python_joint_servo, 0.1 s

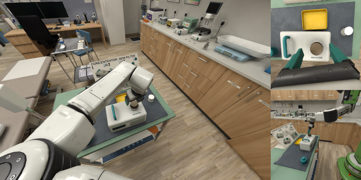R joints -57 83 99 110 -64 -75 121, 798 13 211, 30 1 -95, 3 -100 0, 85. Torso joints 535. Camera 512 158 655, 59 -32 -74, -47 -88 0
arm.servo_j([-0.995, 1.441, 1.731, 1.922, -1.125, -1.302, 2.112])
arm.gripper.move(0.085)
torso.move(0.535)

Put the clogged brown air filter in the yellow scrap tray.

arm.servo_j([-0.996, 1.432, 1.740, 1.918, -1.114, -1.295, 2.111])
